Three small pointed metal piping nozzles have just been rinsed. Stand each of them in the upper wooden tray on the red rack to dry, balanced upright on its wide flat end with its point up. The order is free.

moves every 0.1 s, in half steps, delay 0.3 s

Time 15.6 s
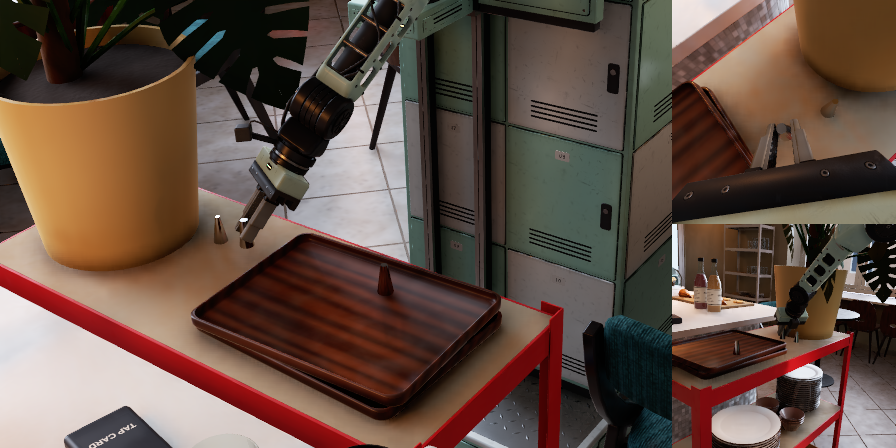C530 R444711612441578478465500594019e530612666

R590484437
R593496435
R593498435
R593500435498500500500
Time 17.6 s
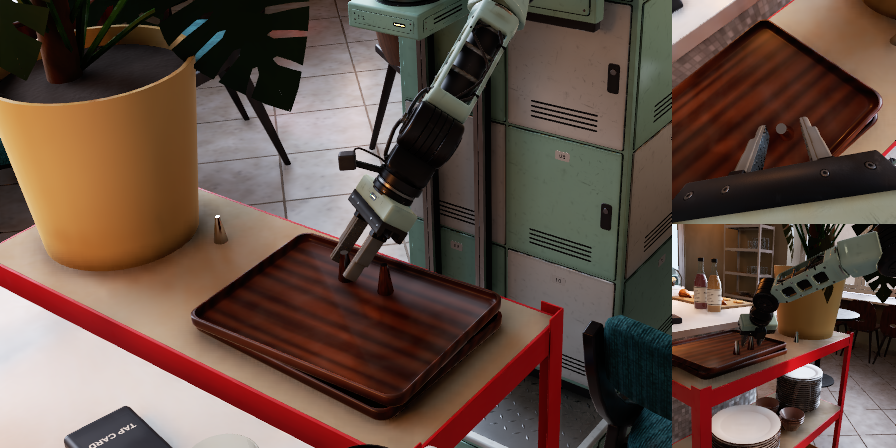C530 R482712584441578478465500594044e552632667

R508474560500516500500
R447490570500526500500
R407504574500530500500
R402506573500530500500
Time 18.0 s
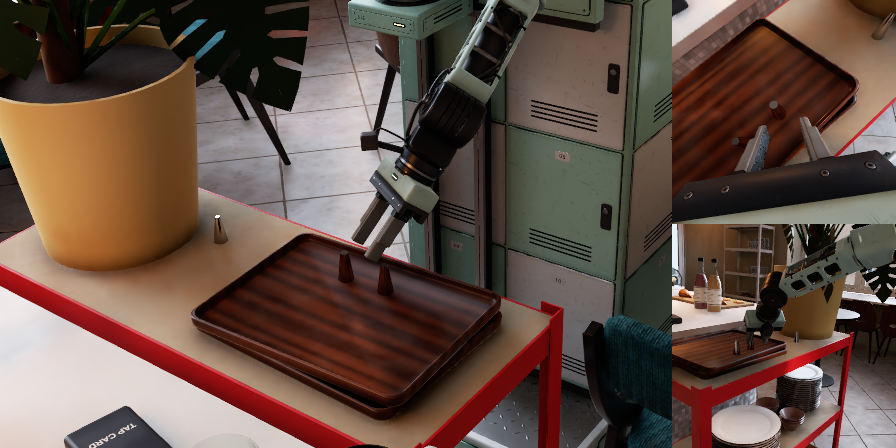C530 R491707591441578479467500594044e560626671

R400506573500530500500
R404506570500530500500
R402506571500528500500e458508481
R400506573500528500500e454510480
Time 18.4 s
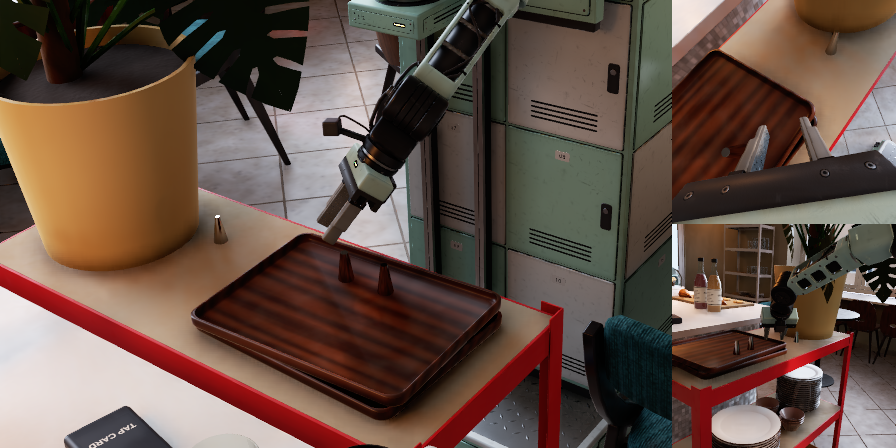C530 R473708605438578491487500599044e558623671

R405508568500528500500e448510480
R412510560500526500500
R422518545500516502500
R433524528
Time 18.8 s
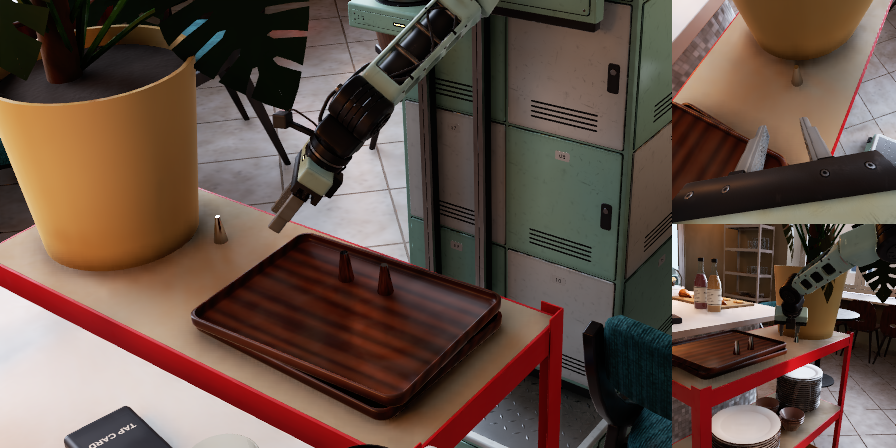C530 R454709620437578504507501600044e549624667

R446528515500502500500
R453526509
R463520507
R473514506
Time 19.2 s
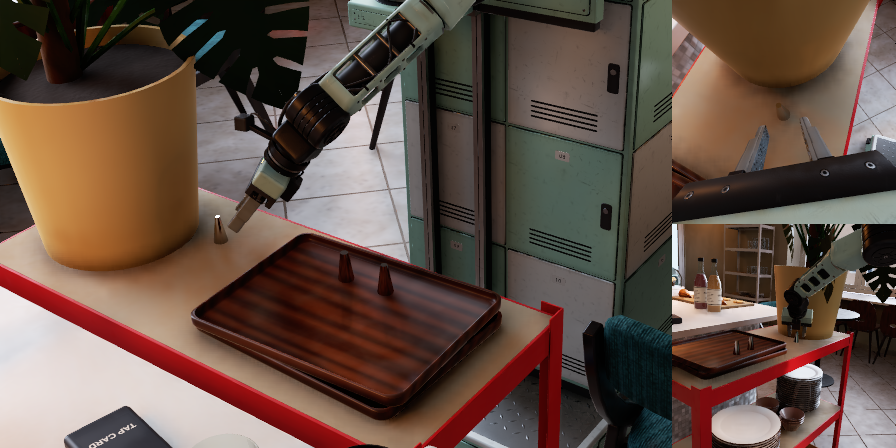C530 R438714628438578510516500599044e539627663

R486506503
hold
R500498502
hold
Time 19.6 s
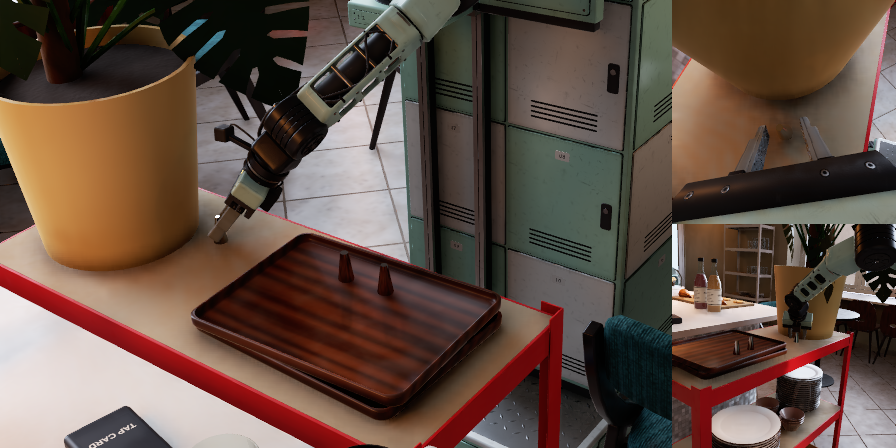C530 R431718629438578510517500599044e531630662

hold
hold
R502498501500500500469
hold
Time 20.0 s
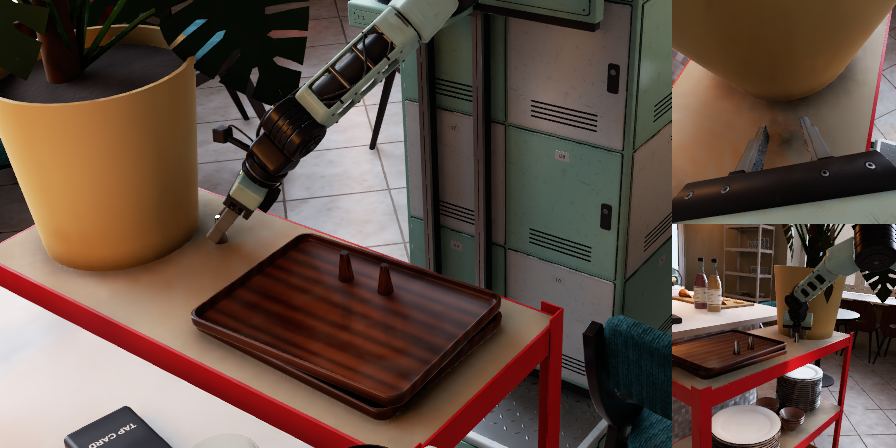C530 R431718629438578510517500599044e530630662

hold
hold
hold
hold
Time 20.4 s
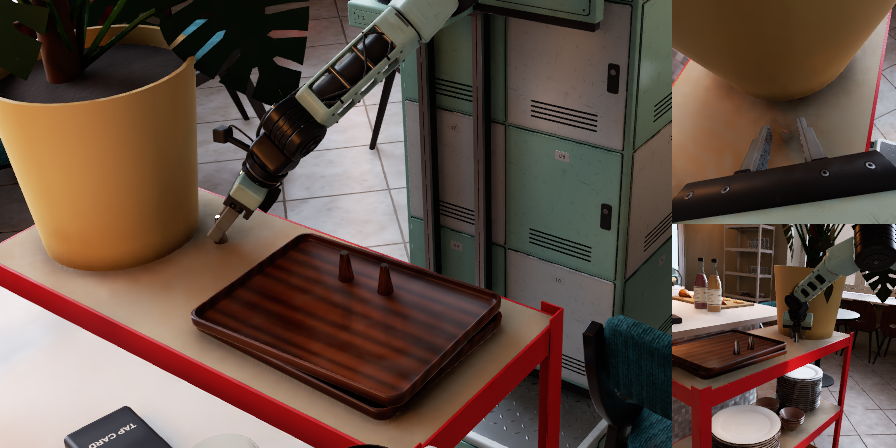C530 R431718629438578510517500599021e530630662

R504492501500500500493
R510482500
R514472499
R516470498
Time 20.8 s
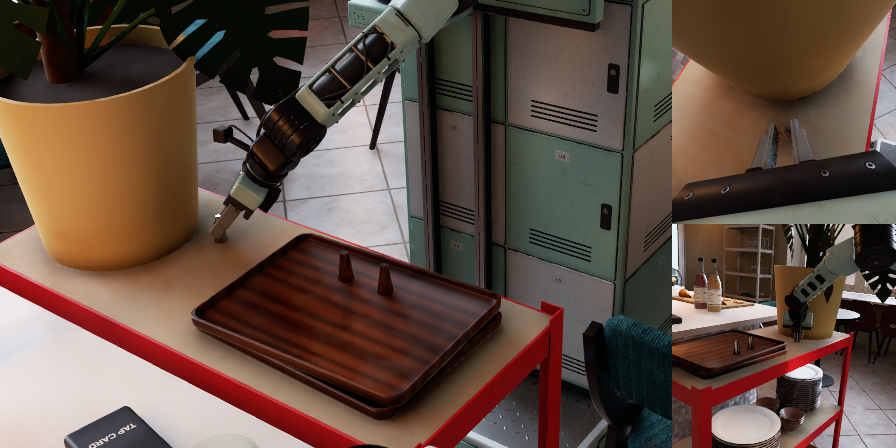C530 R431718629438578510517500599018e530630662

R512476499
R506486501
hold
hold
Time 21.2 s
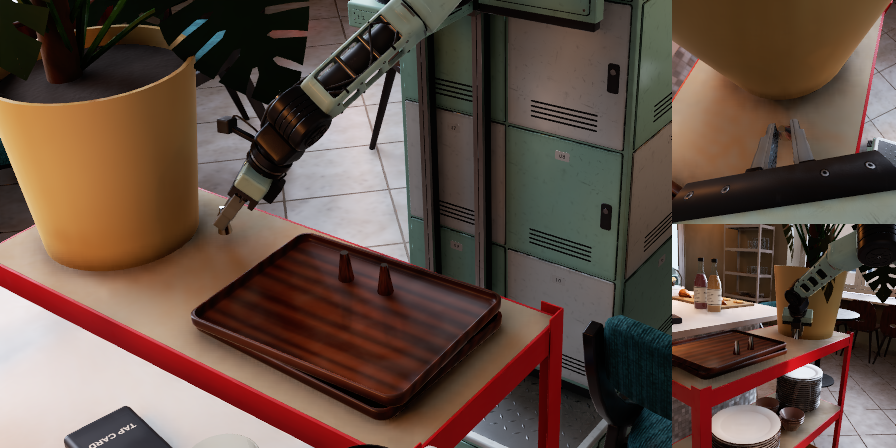C530 R433713628438578510517500599018e533627662

R511494493500496500500
R524486482500490500500
R545476463500482502500
R561468446500474502500
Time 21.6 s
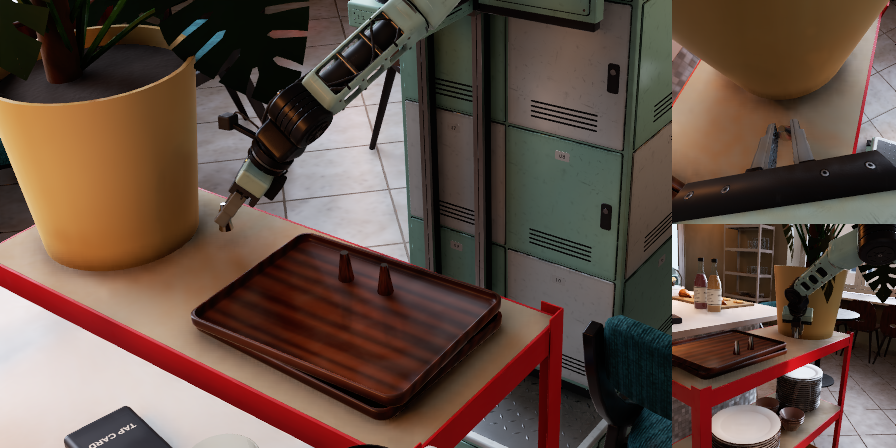C530 R434712628438578510517500599018e533626663

R576466431500468500500
R581470427500466500500
R586480422500464500500
R586488422500464500500
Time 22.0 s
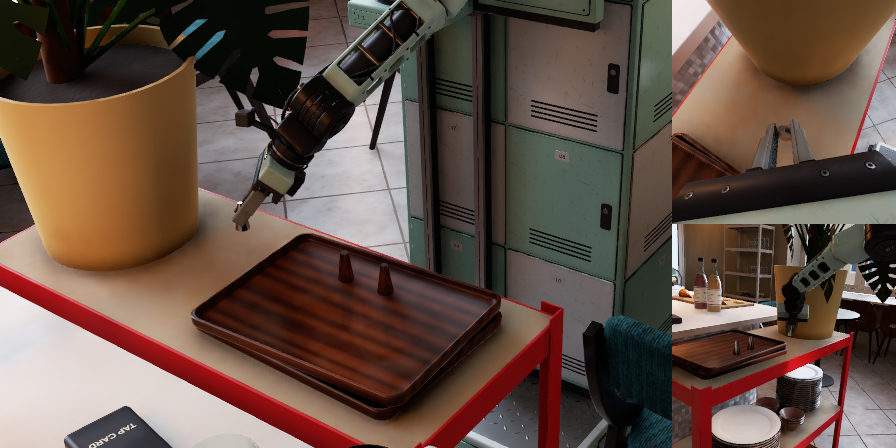C530 R443708619437577502502500600018e539623664

R581496427500466500500
R573504435498468500500
R549522457498478500500
R529536477
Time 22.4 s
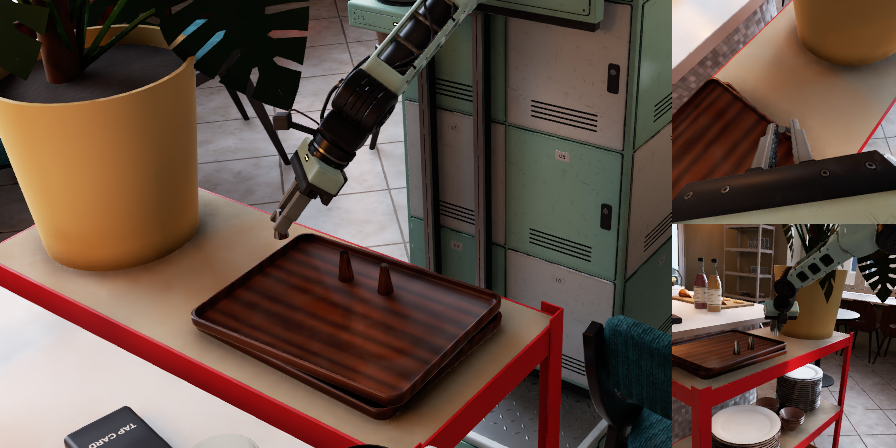C530 R460704603438578486478499597018e546619667

R511536493
R503524497500498498526
R500510502
R500502502
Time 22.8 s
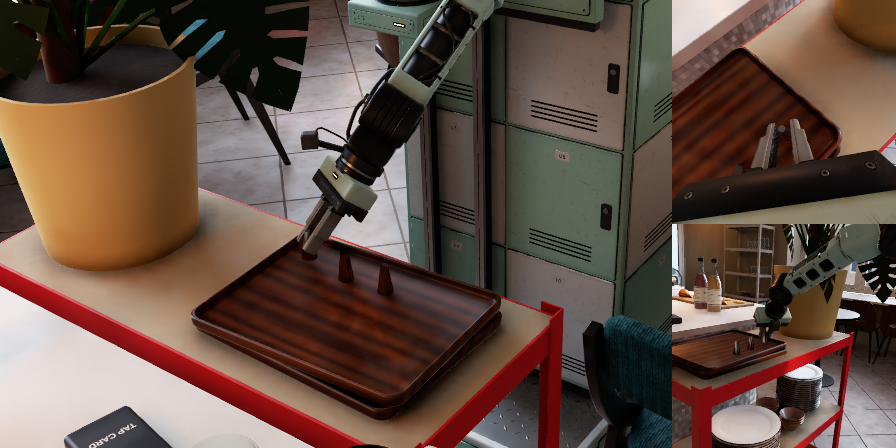C530 R469710595440577478466500594018e549622667

hold
hold
hold
hold
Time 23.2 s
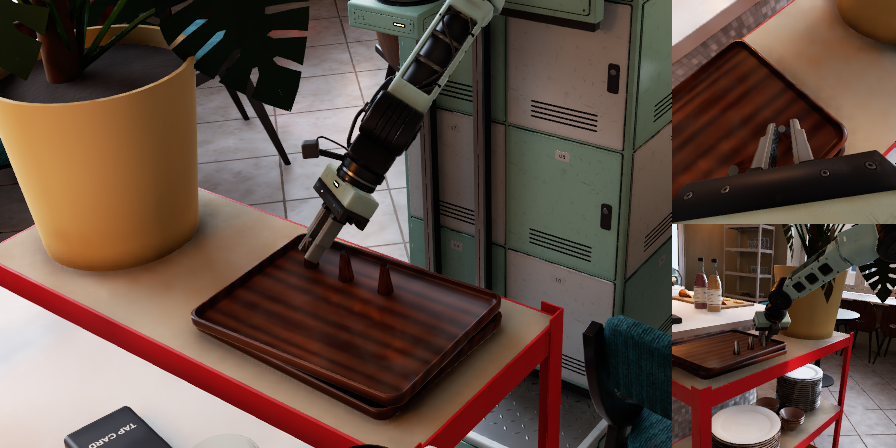C530 R469712595441578478465500594023e548623667

hold
R512488505
R526476512
R548456519
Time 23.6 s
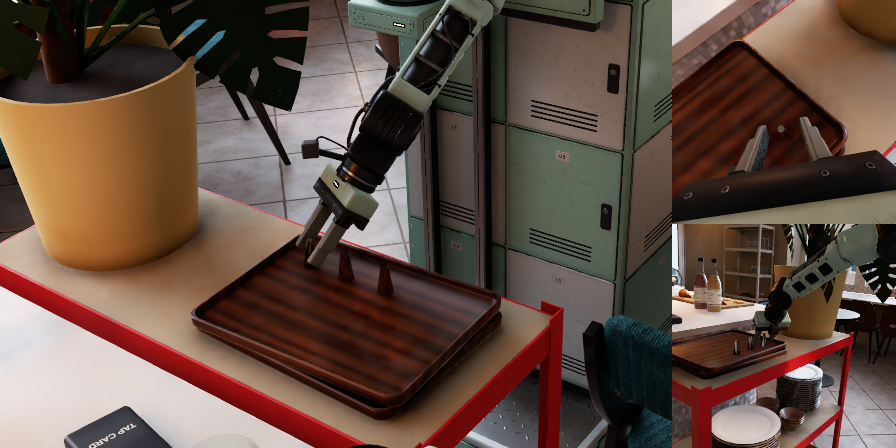C530 R469712595441578478465500594044e548623667

R566440527
R577432529
R573432530e567460550
R557446525e552474539
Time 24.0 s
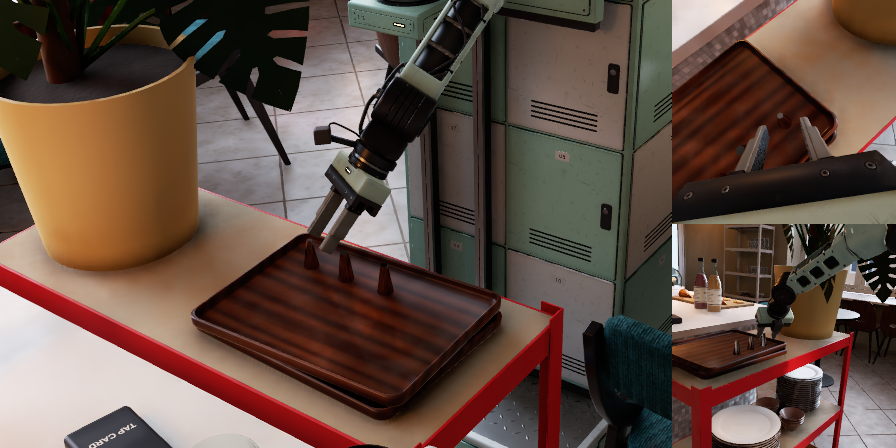C530 R475706597441578477465500594044e552619669

R539466517e531482526
R518484508e513492511
Re505500503
hold
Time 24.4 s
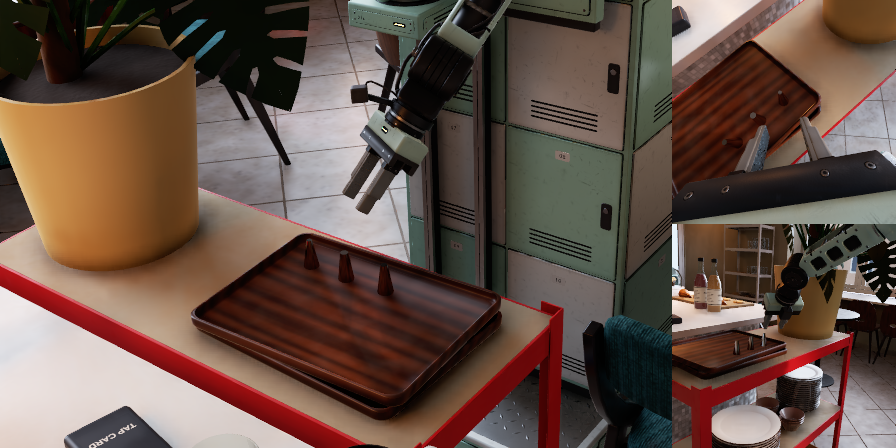C530 R489694602441578477465501594044e565611678

hold
hold
hold
hold
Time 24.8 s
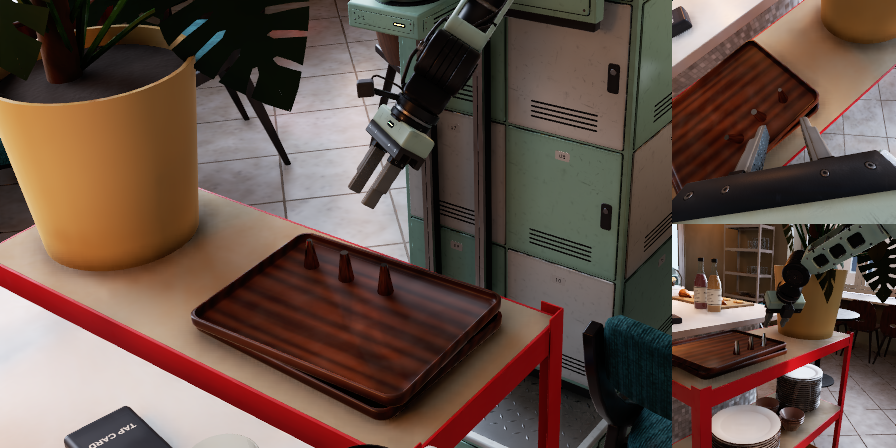C530 R490693603441578478465500594044e567610680

hold
hold
hold
hold
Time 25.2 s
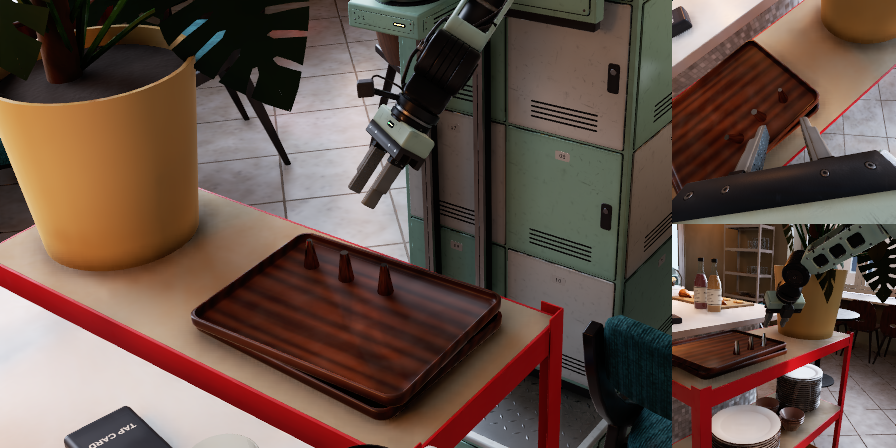C530 R490693603441578478465500594044e567610680

hold
hold
hold
hold
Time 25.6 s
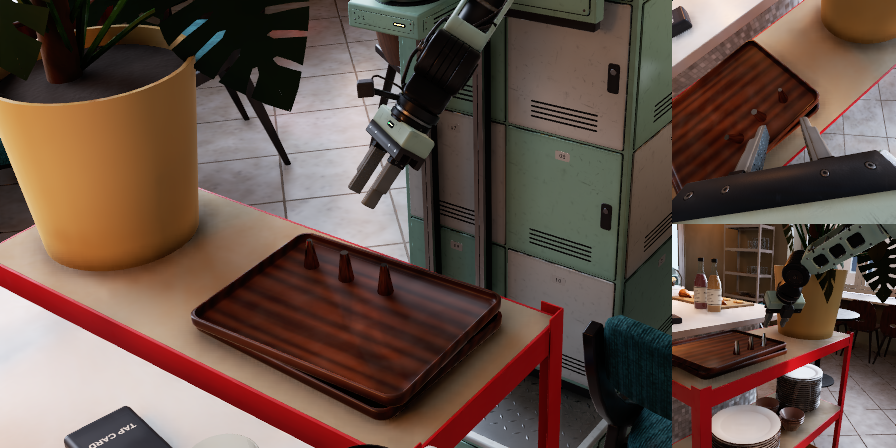C530 R490693603441578478465500594044e567610680

hold
hold
hold
hold
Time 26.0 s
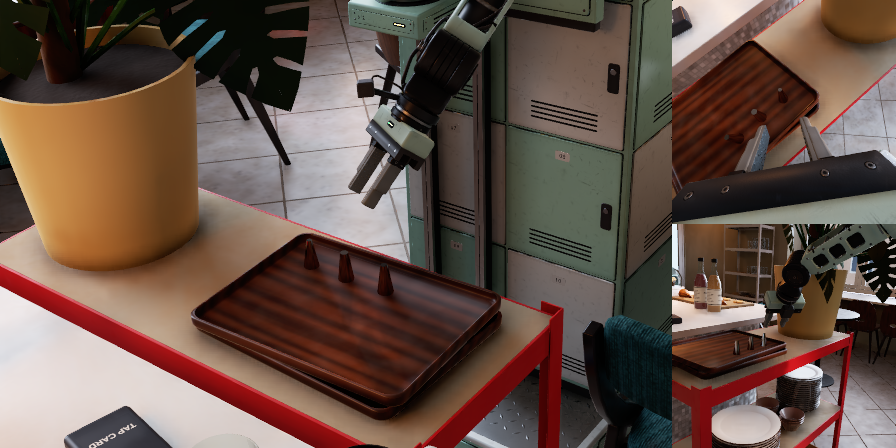C530 R490693603441578478465500594044e567610680

done
